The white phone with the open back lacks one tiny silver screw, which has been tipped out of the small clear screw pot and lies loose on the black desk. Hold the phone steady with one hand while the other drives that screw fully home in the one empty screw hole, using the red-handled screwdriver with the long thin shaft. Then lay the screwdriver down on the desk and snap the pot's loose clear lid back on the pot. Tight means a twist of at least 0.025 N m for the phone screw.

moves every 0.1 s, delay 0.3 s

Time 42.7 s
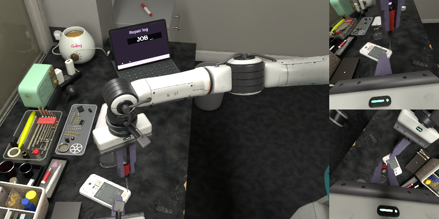C545 R474672368497600499418497443017e546612396 L468696360487558580599500516000e545644278

R499500500501447500500
R500501500501467500500
hold
hold
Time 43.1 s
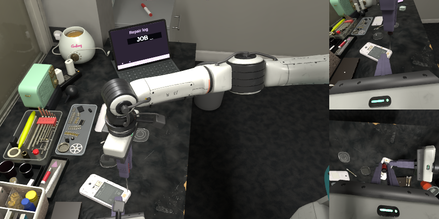C545 R474672368497600499490499400017e546610395 L468696360486558580599500516000e545644278

R500500501500500500500
hold
hold
R499502500500505500500
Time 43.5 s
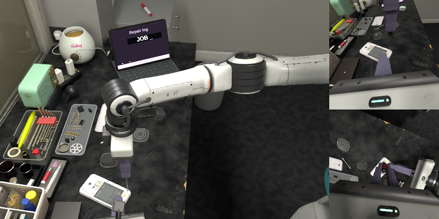C545 R474672368497600500509500400017e546610395 L468696360487558580599500516000e545644278

R499503500499511500500
R500504500499518500500
R500504500499525500500
R500504500499534500500
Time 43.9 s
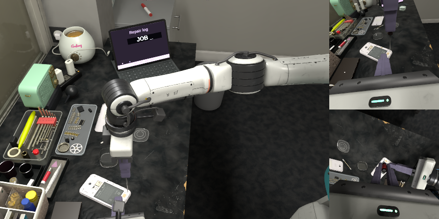C545 R474673368497600500504500400017e546610395 L468696360486558580599500516000e545644278

R500505500498542499500
R500506501498549499500e502507498
R500505500498553499500
R500505500498555499500
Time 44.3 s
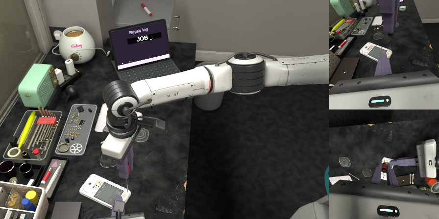C545 R474673368496600500460498408017e546611396 L468696360486558580599500516000e545644278

R500505500498555500500
R500505500498555500500
R499505500498555499500
R499505500498555499500
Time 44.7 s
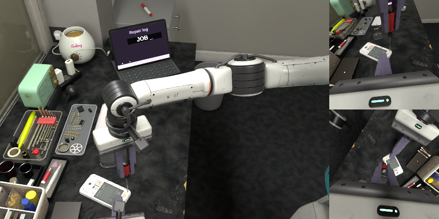C545 R474673368496600499406496466017e546612395 L468696360486558580599500516000e545644278

R500505500498555500500
R500505501497555500500
R499505501497556500500
R499505500498556499500
